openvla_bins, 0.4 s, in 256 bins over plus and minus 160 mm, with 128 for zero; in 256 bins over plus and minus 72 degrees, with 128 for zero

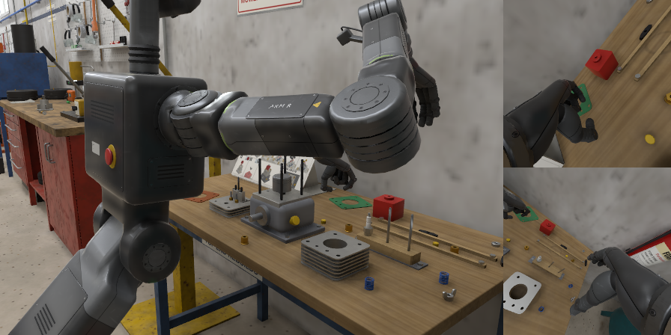R 305 -92 865, 0 97 25, 80 -15 58, 96, tips 15 -12 123, 21 106 124, 4 106 125, -13 107 122, -28 104 102. L 271 78 1338, 0 97 26, -95 8 -29, 23, tips 16 -20 106, 17 -74 108, 6 -43 74, -10 -40 66, -21 -39 60. Base. Camera 1233, -1 -97 -24

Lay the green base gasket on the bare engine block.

125 125 132 127 128 128 255 128 128 128 128 128 128 128 128 128 128 128 128 128 128 128 125 127 131 127 128 128 62 128 128 128 128 128 128 128 128 128 128 128 128 128 128 128 128 131 128
